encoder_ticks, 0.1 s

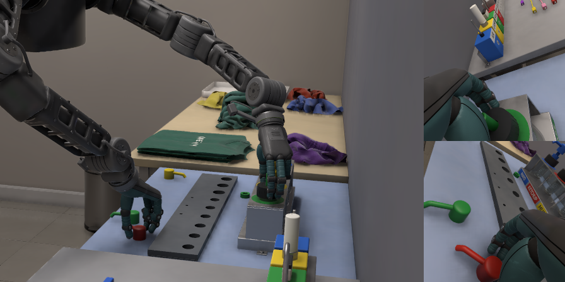R joints 44 66 -101 115 31 -19 17, 317 -191 22, 0 0 -100, 50 87 0, 43, tips 15 18 124, 24 76 125, 6 76 126, -10 40 66. L joints 67 -1 -90 48 86 -40 -23, 599 -133 131, 0 1 -100, -40 92 0, 59, tips 15 -9 124, 24 -84 125, 6 -84 125, -10 -40 66. Torso joints 461. Base. Camera 712 -1510 559, -17 96 -23, 98 19 4
2554,2799,904,3360,2404,1834,2240,43,15,18,124,24,76,125,6,76,126,-10,40,66,2809,2038,1020,2596,3025,1596,1789,59,15,-9,124,24,-84,125,6,-84,125,-10,-40,66,461,0,0,2048

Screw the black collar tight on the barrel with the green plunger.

2553,2799,904,3360,2403,1835,2240,43,15,17,124,24,76,125,6,76,126,-10,41,66,2795,2063,1022,2683,2782,1601,2143,59,15,-9,124,24,-84,126,6,-85,126,-10,-40,65,462,0,0,2048
